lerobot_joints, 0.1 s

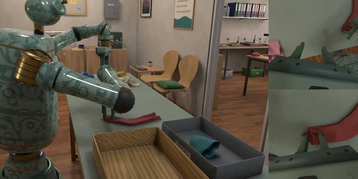R joints 80 18 -84 114 111 -123 83, 392 -23 17, 3 -1 -100, 80 -60 4, 33. L joints 123 51 -92 121 148 -118 81, 419 206 211, 1 0 -100, -50 -87 -1, 60. Torso joints 247. Base. Camera 162 -1093 469, 30 91 -28, 95 -31 2
{"right_j1.pos": 80.1, "right_j2.pos": 17.6, "right_j3.pos": -83.7, "right_j4.pos": 114.4, "right_j5.pos": 111.4, "right_j6.pos": -122.6, "right_j7.pos": 83.3, "right_grip.pos": 30, "left_j1.pos": 122.7, "left_j2.pos": 50.9, "left_j3.pos": -91.8, "left_j4.pos": 121.1, "left_j5.pos": 148.0, "left_j6.pos": -117.7, "left_j7.pos": 80.7, "left_grip.pos": 54, "t1.pos": 247.2, "forward.pos": 0.0, "left.pos": 0.0, "turn_left.pos": 0.0}

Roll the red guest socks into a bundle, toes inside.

{"right_j1.pos": 80.1, "right_j2.pos": 18.1, "right_j3.pos": -83.1, "right_j4.pos": 114.0, "right_j5.pos": 111.8, "right_j6.pos": -122.5, "right_j7.pos": 82.2, "right_grip.pos": 22, "left_j1.pos": 123.0, "left_j2.pos": 50.9, "left_j3.pos": -91.8, "left_j4.pos": 121.1, "left_j5.pos": 148.3, "left_j6.pos": -117.8, "left_j7.pos": 80.8, "left_grip.pos": 54, "t1.pos": 245.9, "forward.pos": 0.0, "left.pos": -0.2, "turn_left.pos": 0.0}
